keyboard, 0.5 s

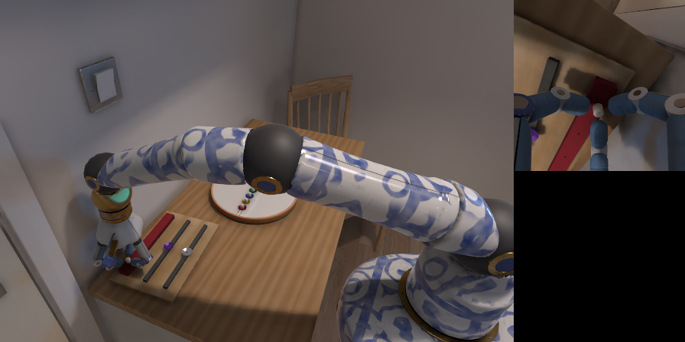R -276 599 481, -6 100 3, -92 -7 39, 22, tips 0 -19 132, 16 9 132, -16 9 132. Base. Camera 626, 2 58 82, 100 -3 0

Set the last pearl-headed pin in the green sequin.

> f1 x9 thumb 0 5 1 index -5 -3 1 middle 5 -3 1
